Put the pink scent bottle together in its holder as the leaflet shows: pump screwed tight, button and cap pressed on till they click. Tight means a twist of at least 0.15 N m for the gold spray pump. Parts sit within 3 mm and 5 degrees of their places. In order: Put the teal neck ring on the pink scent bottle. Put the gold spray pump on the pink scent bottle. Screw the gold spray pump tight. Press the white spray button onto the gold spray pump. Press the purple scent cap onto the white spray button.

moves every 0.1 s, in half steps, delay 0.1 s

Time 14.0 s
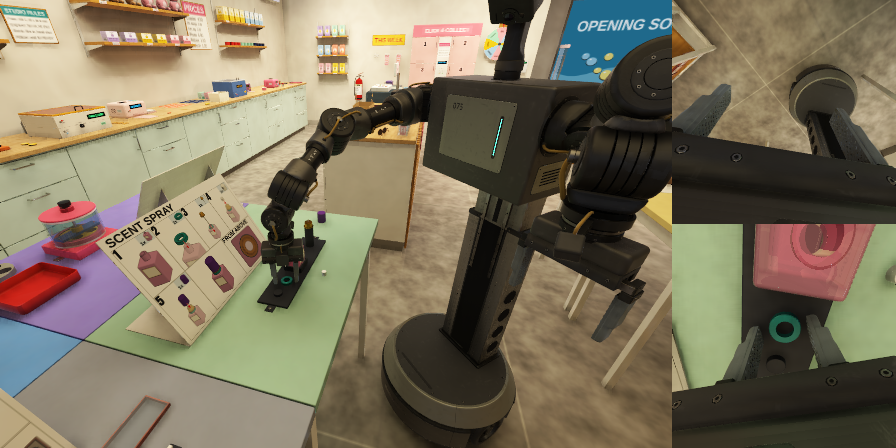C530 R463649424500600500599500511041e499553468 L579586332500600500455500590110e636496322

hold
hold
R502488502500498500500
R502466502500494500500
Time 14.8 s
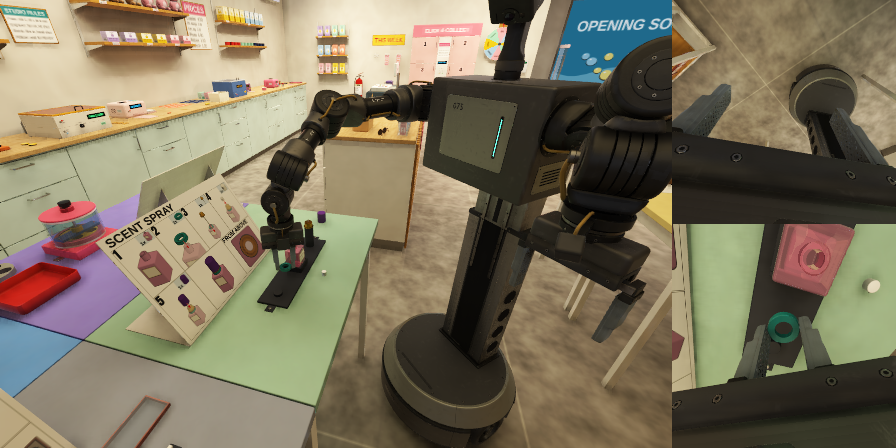C530 R463636426499600500597501526033e495542473 L579586332500600500455500590110e636496322

R510412566500456498500
R510420574500458498500
R510448566500466498500
R508490547500478498500
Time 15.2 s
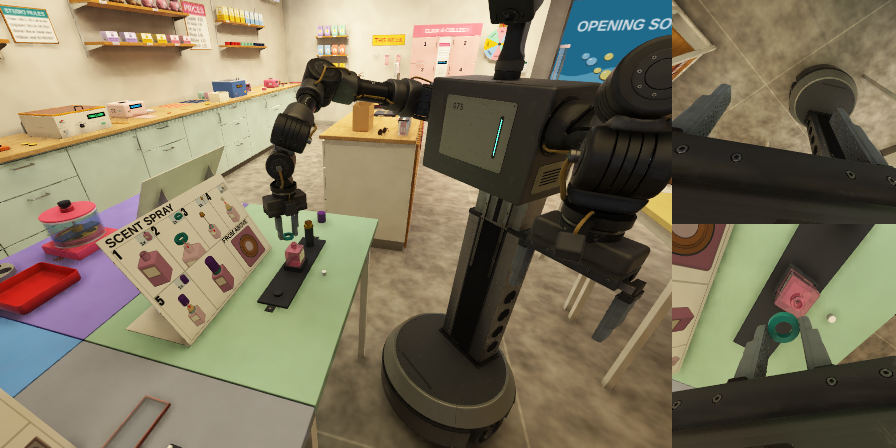C530 R465618440499600499585501553033e489523489 L579586333500600500455500590110e636496322

R504516526502490498500
R500514508502496498500
hold
hold
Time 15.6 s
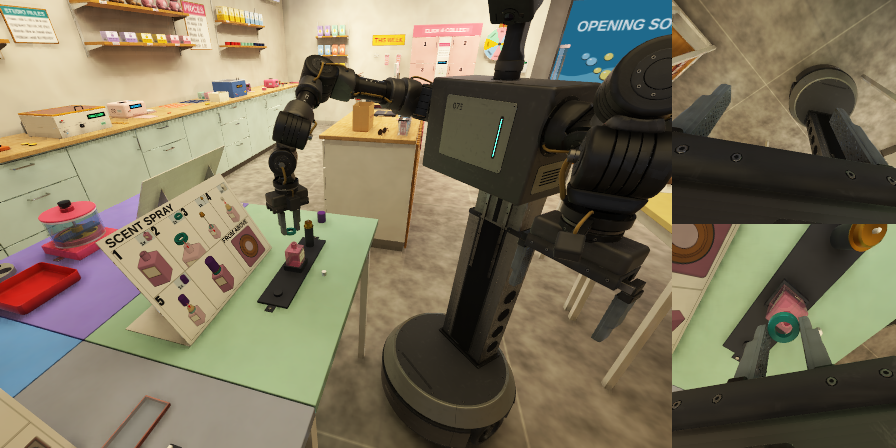C530 R466620444500600500581500559033e488521495 L579586332500600500455500590110e636496322

hold
hold
R507520495
R512538490
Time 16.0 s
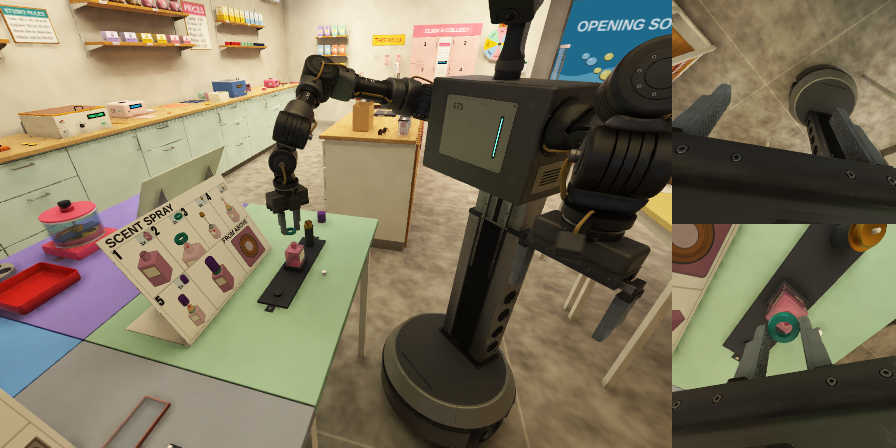C530 R466620444500600500581500559033e488521495 L579586333500600500455500590110e636496322

R512542490
R508530494
R502524498
R500522500
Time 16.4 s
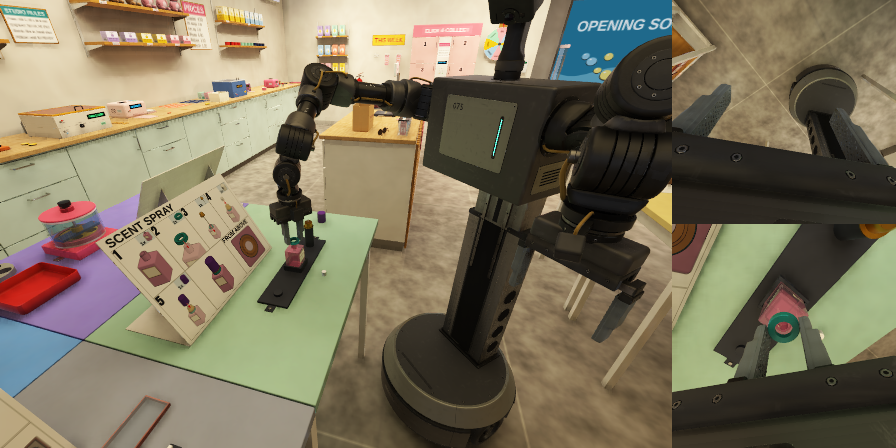C530 R468627442500600501581499559033e488526493 L579586332500600500455500590110e636496322

R500522502
R500520500
R500512500
R500504500
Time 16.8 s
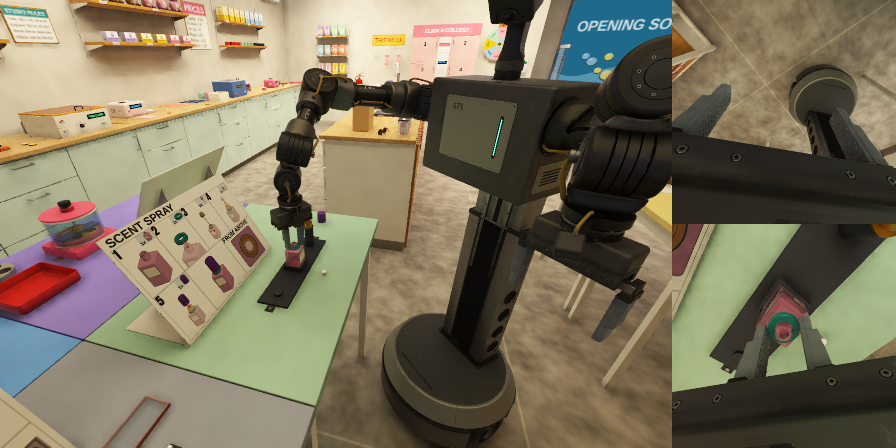C530 R468632442500600500581499559033e487529492 L579586333500600500455500590110e636496322

hold
hold
R500500502500500500517
hold
hold
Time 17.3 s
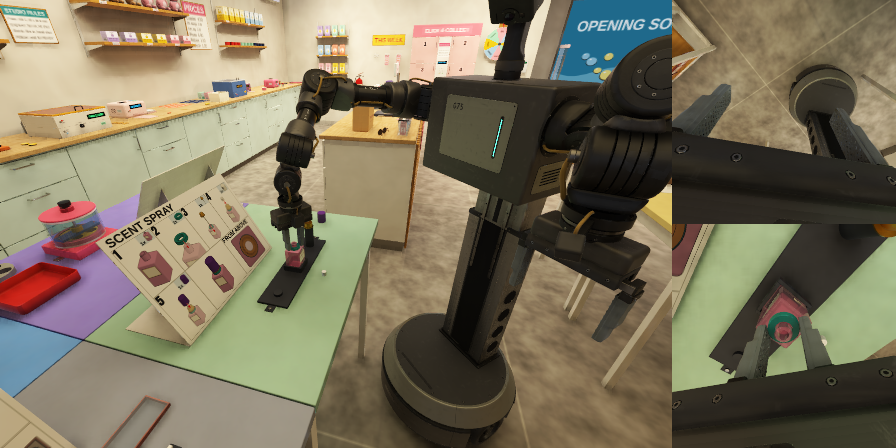C530 R468632443500600500581500559033e487530492 L579586333500600500455500590110e636496322

hold
hold
hold
R502488500500498500500
R502468500500496500500
